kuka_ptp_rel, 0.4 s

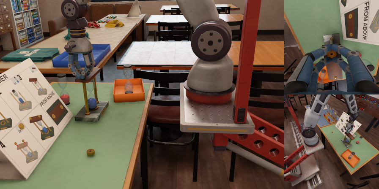R joints 10 26 115 0 39 0, 742 -84 985, 0 0 -100, 99 -17 0, 0, tips 19 -6 146, 18 6 147, -18 6 147, -18 -6 146. Torso joints 459. Base. Camera 369 939 1337, 12 -91 -39, -99 -12 -3

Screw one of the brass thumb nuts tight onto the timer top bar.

PTP_REL {A1 0.09, A2 0.16, A3 -0.19, A4 -0.04, A5 0.20, A6 51.27}
